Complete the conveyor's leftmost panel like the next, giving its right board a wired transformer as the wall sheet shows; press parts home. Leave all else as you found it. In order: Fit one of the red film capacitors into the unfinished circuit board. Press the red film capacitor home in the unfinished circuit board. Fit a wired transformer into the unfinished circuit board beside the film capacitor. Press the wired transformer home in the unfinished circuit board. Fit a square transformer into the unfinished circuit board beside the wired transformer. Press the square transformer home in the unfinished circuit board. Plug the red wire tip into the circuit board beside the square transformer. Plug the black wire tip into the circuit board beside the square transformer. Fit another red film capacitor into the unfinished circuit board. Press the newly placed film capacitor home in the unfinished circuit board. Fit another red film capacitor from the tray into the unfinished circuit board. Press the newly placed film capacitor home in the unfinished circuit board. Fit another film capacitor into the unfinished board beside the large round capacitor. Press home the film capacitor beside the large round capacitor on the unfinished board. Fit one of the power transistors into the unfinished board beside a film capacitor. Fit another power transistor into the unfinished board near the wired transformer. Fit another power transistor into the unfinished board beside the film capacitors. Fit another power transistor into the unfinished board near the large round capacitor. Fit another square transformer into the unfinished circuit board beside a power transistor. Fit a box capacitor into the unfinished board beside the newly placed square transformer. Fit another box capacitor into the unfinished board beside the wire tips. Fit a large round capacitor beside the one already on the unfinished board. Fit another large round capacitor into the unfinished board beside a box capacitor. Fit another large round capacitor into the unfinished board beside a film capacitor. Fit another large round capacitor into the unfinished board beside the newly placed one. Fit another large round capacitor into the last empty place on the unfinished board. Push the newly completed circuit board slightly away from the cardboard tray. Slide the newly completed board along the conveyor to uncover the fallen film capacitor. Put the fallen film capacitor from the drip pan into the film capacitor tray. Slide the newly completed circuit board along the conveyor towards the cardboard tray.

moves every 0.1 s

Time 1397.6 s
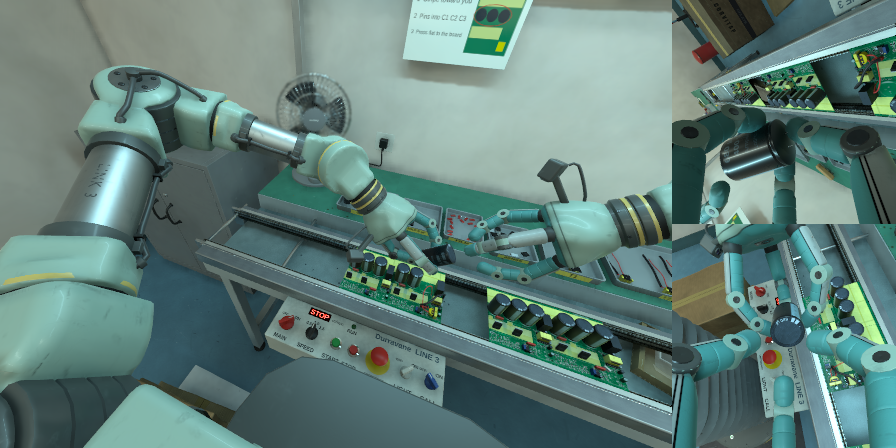C543 R561575315430565528570555546041t500471646i525514647m475514647e649542236 L545591322570565471440576525023t500510645i522488645m479489645e445531333 E522542

Lt501499500
Lt501499499
Lt501499499
Lt501499499
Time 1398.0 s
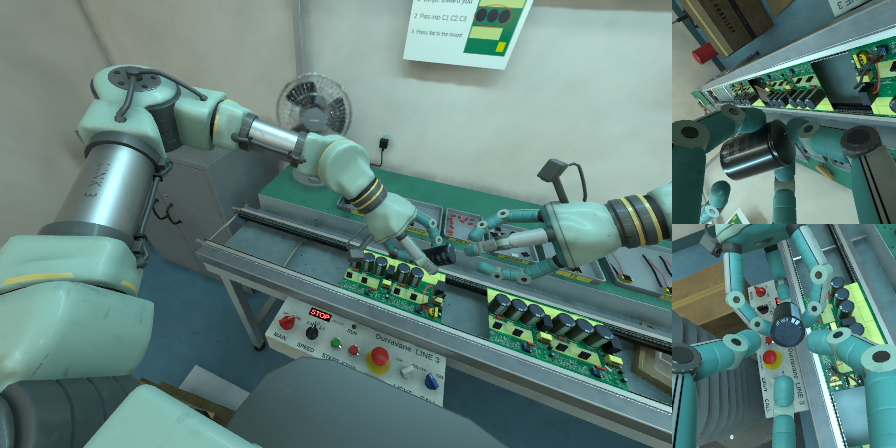C543 R561575315430565528570555546041t500471646i525514647m475514647e649542236 L545590322570565471440576525023t500510645i522488645m479489645e445530333 E522542

Lt501499500
Lt501499500
Lt501499500
Lt501499499
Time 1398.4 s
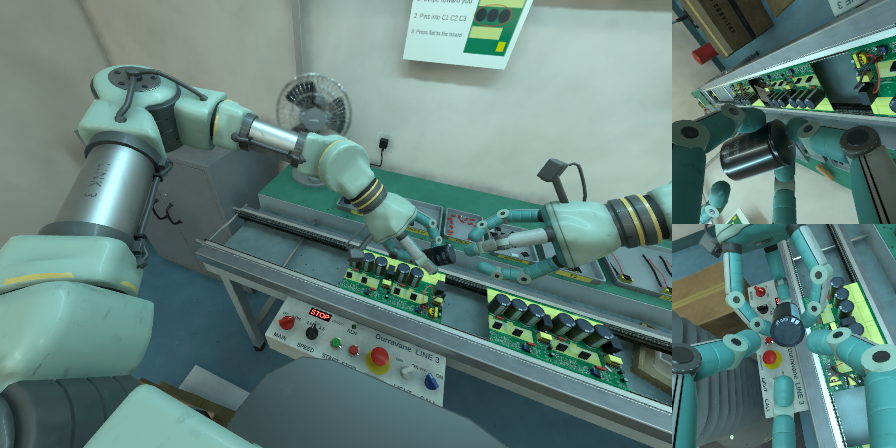C543 R561575315430565528570555546041t500471646i525514647m475514647e649542236 L545590322570565471440576525023t500510645i522488645m479489645e445530333 E522542

Lt501499499
Lt501499499
R500502499 L502501497t501499500
R495507503499500501500 Lt501499500
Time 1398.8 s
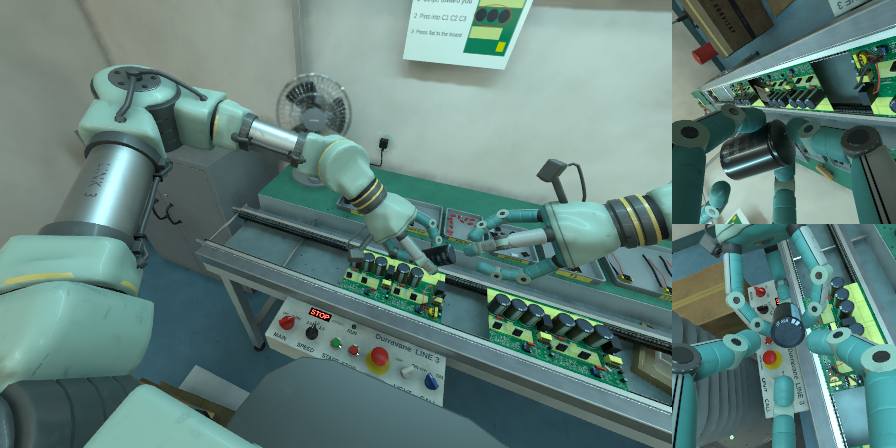C543 R560575315430565528570555546041t500471646i525514647m475514647e649542236 L545590322570565471440576525023t500510645i522488645m479489645e445530333 E522542

R490512506498501501500 Lt501499500i483502494
R489514508 Lt501499500
R490512507 Lt501499500i484502494
R492511505 Lt501499499
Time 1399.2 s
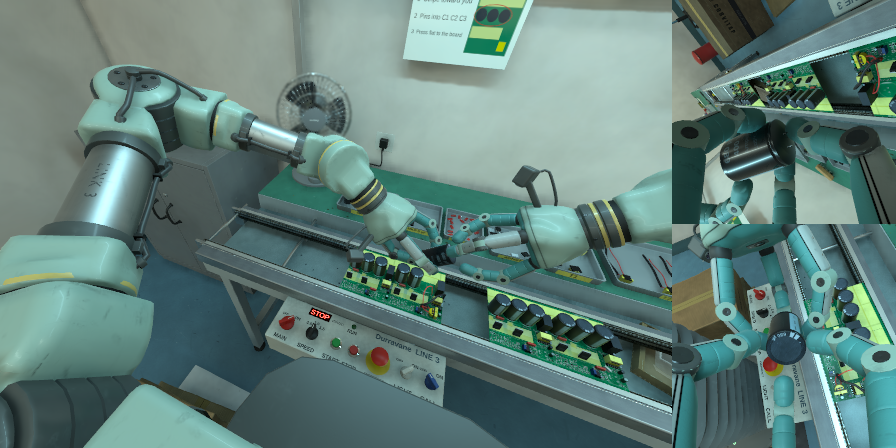C543 R555580318429565528570557544041t500471646i525514647m475514647e647543241 L545591322570565471440576525023t500510645i522488645m479489645e445530333 E522542

R494509503 Lt501499499
R495508502 Lt501499499
R497506502 Lt501499500
Lt501499500
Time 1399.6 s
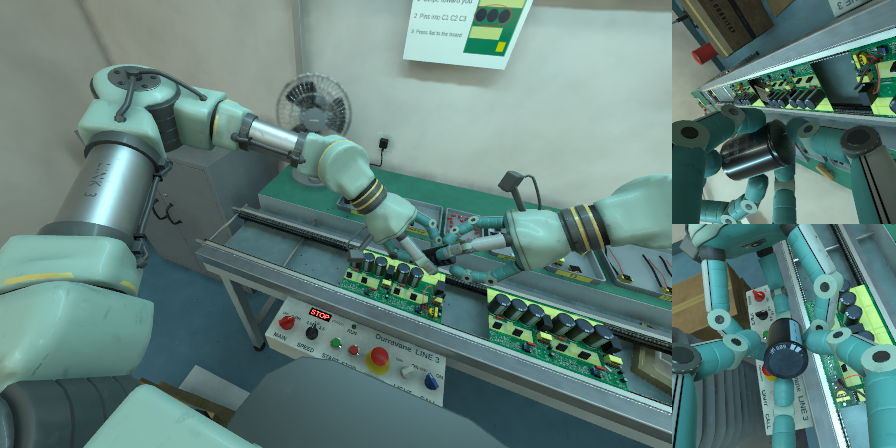C543 R553582319429565528570557544041t500471646i525514647m475514647e646544244 L545590322570565471440576525023t500510645i522488645m479489645e445530333 E522542

Lt501499500
Lt501499499
Rt500505500i495497500m505497500 Lt501499499
Lt501499499
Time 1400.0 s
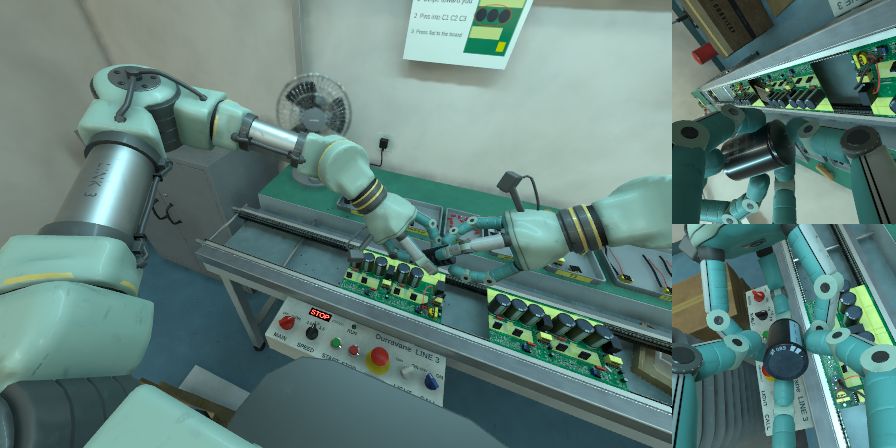C543 R552582319429565528570557544037t500473646i523513647m477513647e646544244 L545590322570565471440576525023t500510645i522488645m479489645e445530333 E522542

Rm505497500 Lt501499500
R503500500499500500500t500505500i499500499m505497499 Lt501499500
Rt500505500i500500499m501500499 Lt501499500
Rt500501500i498499499m502499499 Lt501499500
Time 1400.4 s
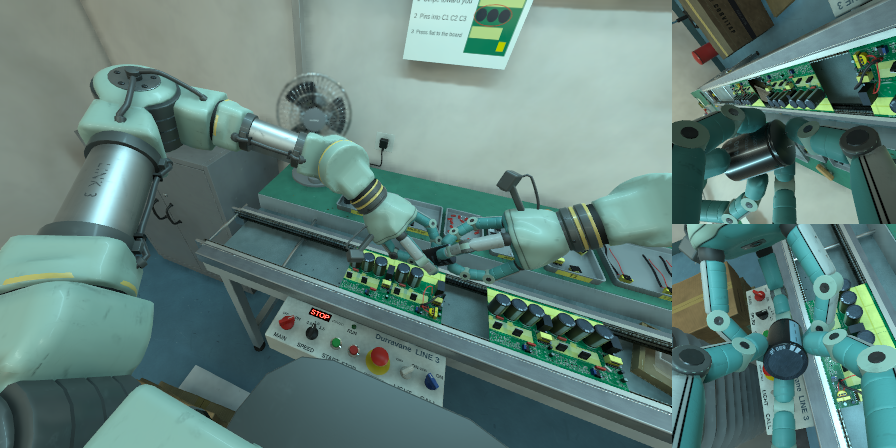C543 R553582319430566527570557544032t500477647i522513647m479512647e646544244 L545590322570565471440576525023t500510645i522488645m479489645e445530333 E522542

Rt500507496i486492494m513493494 Lt501499499
Rt500515492i476486488m523486487 Lt501499499
Rt500521489i472484483m528483482 Lt501499499
Rt500517492i476487487m524486486 Lt501499500
Rt500513494i481490490m520489489 Lt501499500
Lt501499500
Lt501499500
Lt501499500
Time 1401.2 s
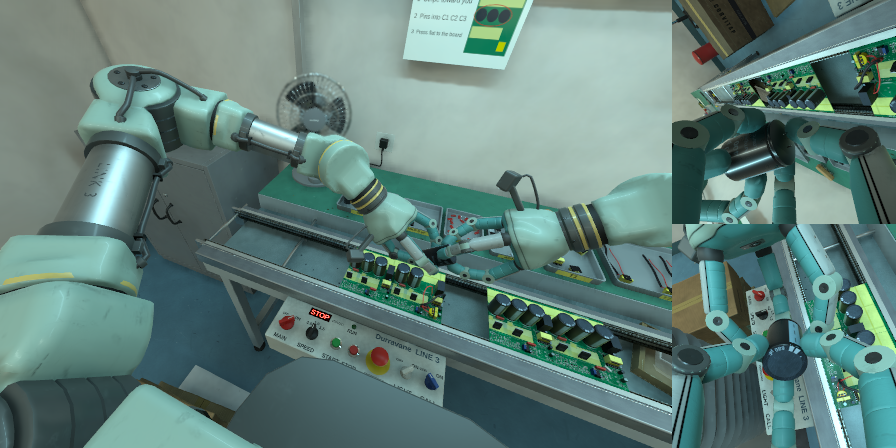C543 R553582319430566527570557544029t500478646i520511646m480511646e646544244 L545590322570565471440576525023t500510645i522488646m479488645e445530333 E522542

Lt501499500i489503496m510502497
Lt500500499i497501499m503500499
Lt500501500i501500500m499500500
Lt500503500i502499500m498499500
Lt500504500i502498500m497498500
Lt500506500i503497500m496497500
Lt500516501i507495501m493495501
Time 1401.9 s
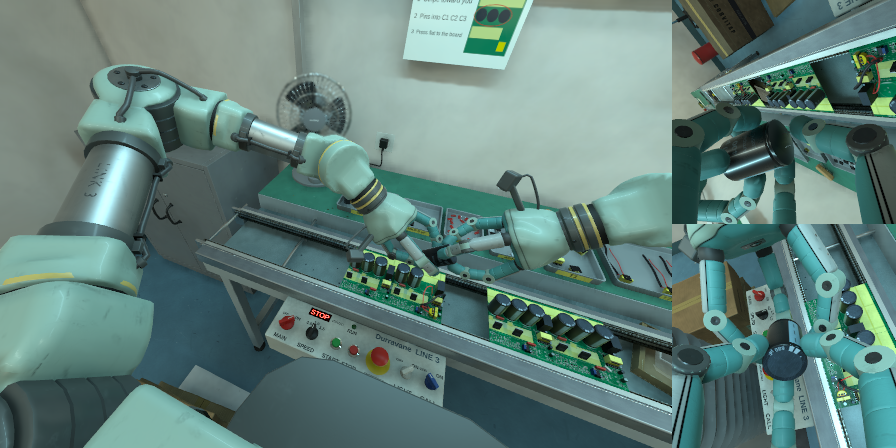C543 R553582319430566527570557544029t500478646i520511646m480511646e646544244 L545590322570565471440576525033t500515645i526485646m475486645e445530333 E522542

Li506496501m496497501
Lt500512501i503498501m499499501
Li498501500m502501500
L502500498i496502500m503502500
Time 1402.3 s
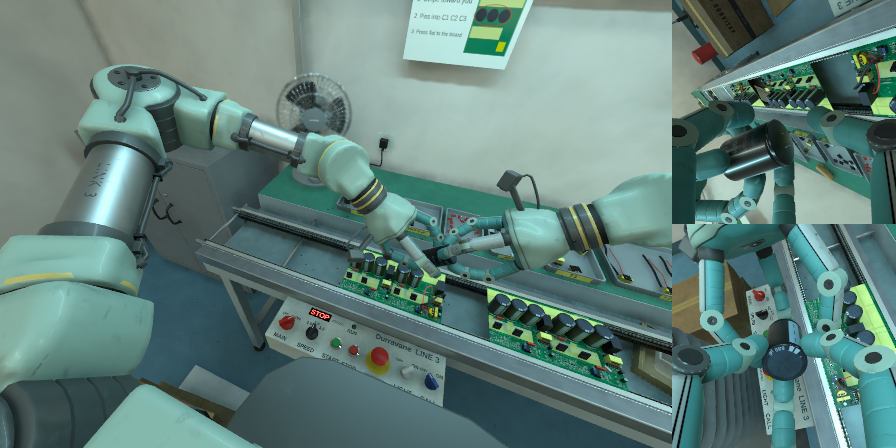C543 R553582319430566527570557544029t500478646i520511646m480511646e646544244 L545590322570565471440576525047t500529646i530483647m472484646e445530333 E522542

L499498499i496502500m502501500
L497496500t500504500i500500499m498499500
L493493501i501499500
L491491502i502499500
